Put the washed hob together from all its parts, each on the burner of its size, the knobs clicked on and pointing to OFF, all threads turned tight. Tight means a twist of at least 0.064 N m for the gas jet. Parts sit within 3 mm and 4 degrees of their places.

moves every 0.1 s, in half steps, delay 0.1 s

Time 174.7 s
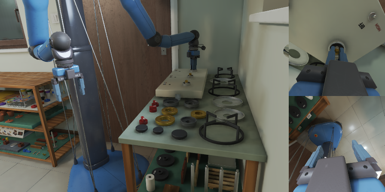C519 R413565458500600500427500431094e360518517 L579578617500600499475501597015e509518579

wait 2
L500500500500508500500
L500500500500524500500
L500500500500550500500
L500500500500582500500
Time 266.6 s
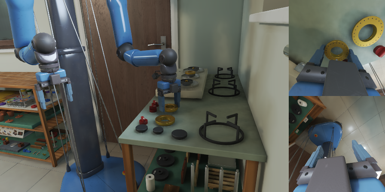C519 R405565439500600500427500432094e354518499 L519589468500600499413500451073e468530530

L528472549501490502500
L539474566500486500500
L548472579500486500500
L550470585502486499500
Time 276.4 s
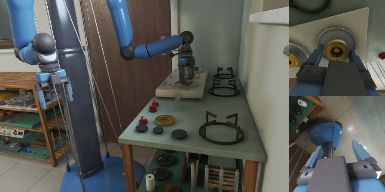C519 R405565439500600500427500432094e354518499 L550576533500600500433500425083e472530537

L489464475
L480466455
L469480431
L459496411
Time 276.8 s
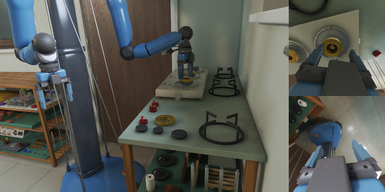C519 R405565439500600500427500432094e354518499 L547568525500600500434500425094e470530536

L456504403
L456508403
L458510402
L457514400
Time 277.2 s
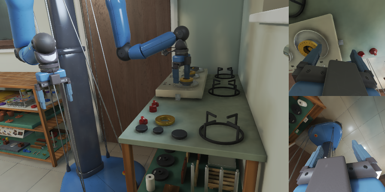C519 R405565439500600500427500432094e353518499 L538569507500600501433501425094e467530536

L458518402
L458520402
L457520400
L455520402
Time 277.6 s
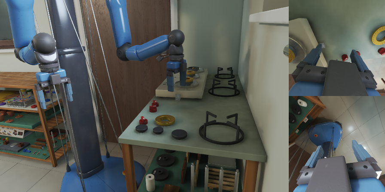C519 R405565439500600500427500432094e353518499 L529573485500600501433501425094e468530533

L458520402
L458520402
L458520402
L460520405
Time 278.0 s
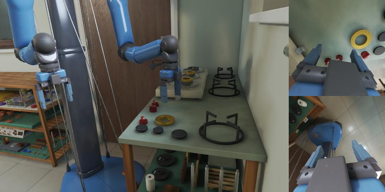C519 R405565439500600500427500432094e353518499 L519577463500600501433501425094e471529526

L466520420
L474520437
L484520462
L494518485
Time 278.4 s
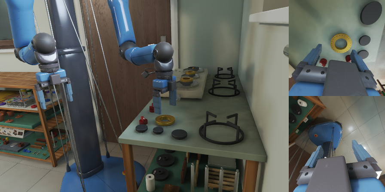C519 R405565439500600500427500432094e353518499 L512582446500600501433500425094e474527516

L499510496
L499504498
hold
hold
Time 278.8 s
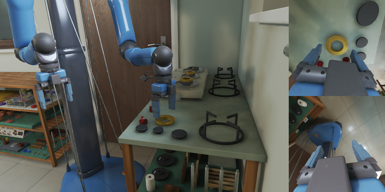C519 R405565439500600500427500432094e354518499 L511584444500600500433500425094e474526515

L500508500
L501520502
L501528502
L500532500
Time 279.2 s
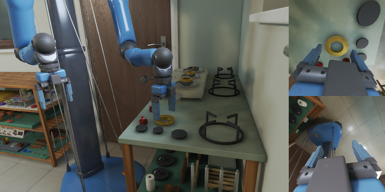C519 R405565439500600500427500432094e354518499 L511587444500600500433500425094e474526515

L500530500
L500522500
L500510500
hold
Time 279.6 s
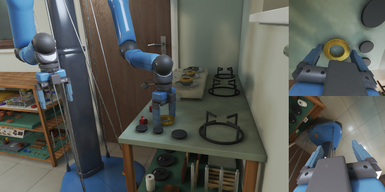C519 R405565439500600500427500432094e354518499 L511593444500600500433500425094e474526514

hold
L498500501500500500460
L500500500500500500460
L500500500500500500460
hold
L500498500500500500460
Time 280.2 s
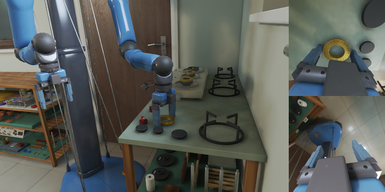C519 R405565439500600500427500432094e354518499 L511594444500600500433500425082e474526514

L500498500500500500490
L500498500500500500490
L500498500500500500490
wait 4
L502488506
L507476517
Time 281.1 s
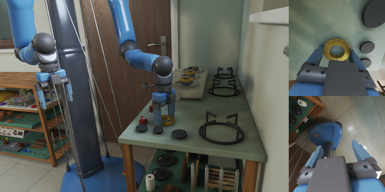C519 R405565439500600500427500432094e354518499 L511593444500600500433500425081e474526515

L518468541
L530466568
L535466586
L539468593
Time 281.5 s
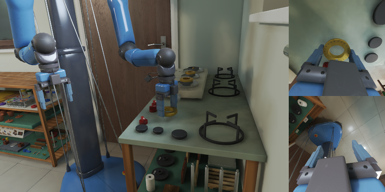C519 R405565439500600500427500432094e354518499 L516587455500600500433500425081e473528521

L540470595
L540470592
L540468592
L540468595
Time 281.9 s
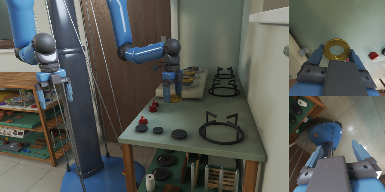C519 R405565439500600500427500432094e354518499 L526579478500600499433499425081e468530533

L540470595
L541470594
L543468595
L543470595502500499500
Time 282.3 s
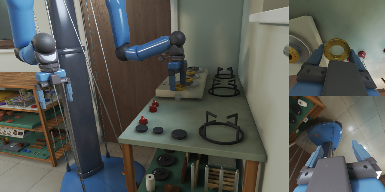C519 R405565439500600500427500432094e354518499 L533573497500600499433499425081e466530536

L541470594
L541470594
L543472595
L544478597
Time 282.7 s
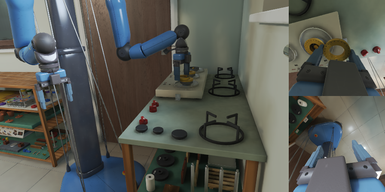C519 R405565439500600500427500432094e354518499 L543566520500600499433499425081e468530537

L542482598
L543488600
L545492598
L545494598
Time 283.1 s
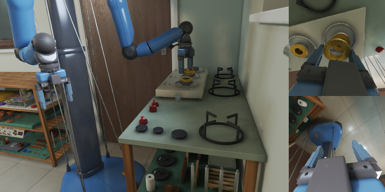C519 R405565439500600500427500432094e354518499 L551564539500600499433499425081e474529538

L545496598
L545498598
L545498598
L545498598
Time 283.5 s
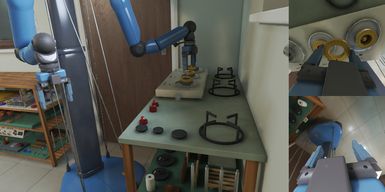C519 R405565439500600500427500432094e354518499 L561563561500600500433499425081e485527543

L543498600
L543498600
L545496598
L545496598
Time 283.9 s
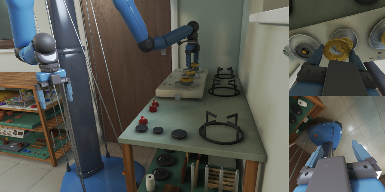C519 R405565439500600500427500432094e354518499 L570564583500600500433499425081e497522551

L543498595
L541498589
L535496578
L529498566
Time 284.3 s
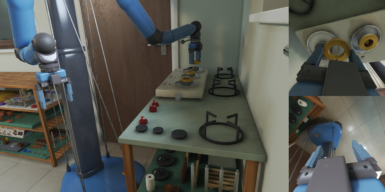C519 R406565439500600500427500432094e354518499 L580564605500600500433499425081e511511565

L522504546
L514508529
L509510516
L505508506
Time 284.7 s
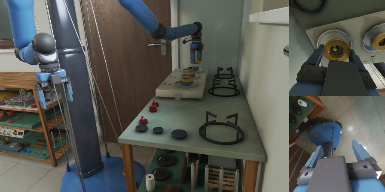C519 R405565439500600500427500432094e354518499 L583566612500600500433500425081e515506570

L501504502
hold
hold
hold
L494502505
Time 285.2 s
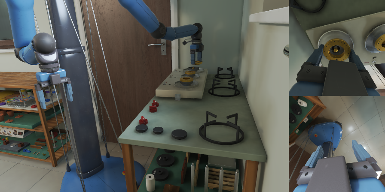C519 R405565439500600500427500432094e354518499 L583567613500600500433500425081e515506571

L488508511
L482514516
L479518518
L485516513
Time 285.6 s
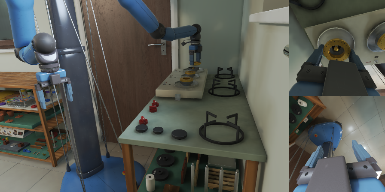C519 R405565439500600500427500432094e354518499 L580569615500600500433500425081e513507572

L492512506
L496510501
L499510498
L500510500
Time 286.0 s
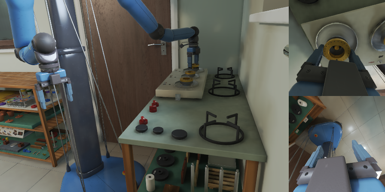C519 R405565439500600500427500432094e354518499 L579572617500600500433500425081e513507572

L500508500
hold
hold
L500498500
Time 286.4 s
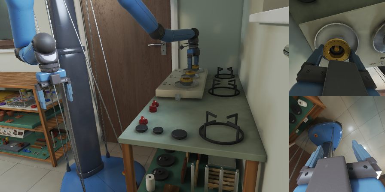C519 R405565439500600500427500432094e354518499 L579575617500600500433500425081e513507572

hold
hold
L500500500
L500506500500500500510
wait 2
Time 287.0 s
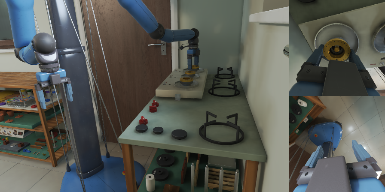C519 R405565439500600500427500432094e354518499 L579576617500600500433500425081e513506572

hold
hold
hold
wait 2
L498486497
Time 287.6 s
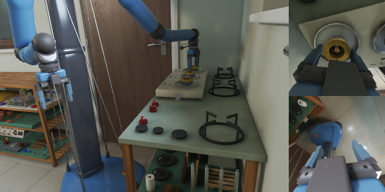C519 R405565439500600500427500432094e354518499 L579576617500600500433500425091e513506572

L496472491
L488466474
L476468453500502500470
L464480430
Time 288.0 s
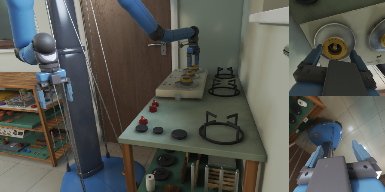C519 R405565439500600500427500432094e354518499 L578571614500600500433500425091e511509570

L457494410500502500500
L451500402
L449500401498504501500
L451502399
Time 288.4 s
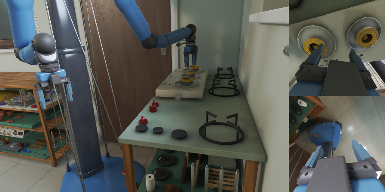C519 R405565439500600500427500432094e353518499 L567568593501600501432501427071e495522555

L451502399498502501500
L449502401498502501500
L449500401498504501500
L451500399
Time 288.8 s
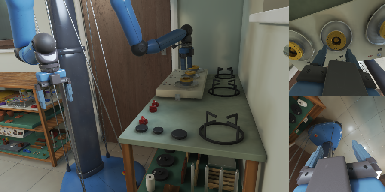C519 R405565439500600500427500432094e353518499 L556568571500600500430501428061e481528544

L452502401500502500500
L451502402500504500500
L451500402
L451500399498502501500
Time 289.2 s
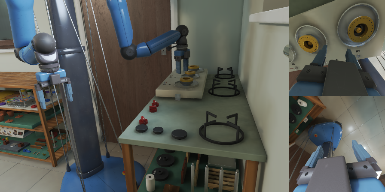C519 R405565439500600500427500432094e353518499 L547568552501600501429501430061e471530539

L451502399498502501500
L452502401498502501500
L452502401497504500500
L452506401
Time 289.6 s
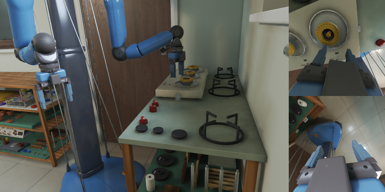C519 R405565439500600500427500432094e353518499 L536568530500600501428501431061e460530538

L451508402498502501500
L452510401498502501500
L452512401498502501500
L452514401498504501500
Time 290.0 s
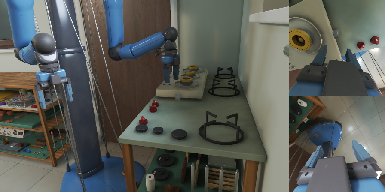C519 R405565439500600500427500432094e353518499 L526569509501600501426501432061e455530541

L452516401
L451516399498502501500
L451516399498502501500
L454516400498504501500
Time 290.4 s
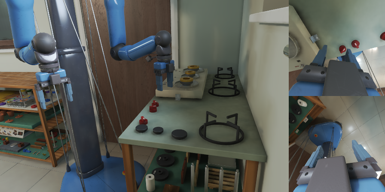C519 R405565439500600500427500432094e354518499 L515572487500600501425501434061e459530541

L454516400
L451516399498502501500
L451516399498502501500
L451516399497504500500
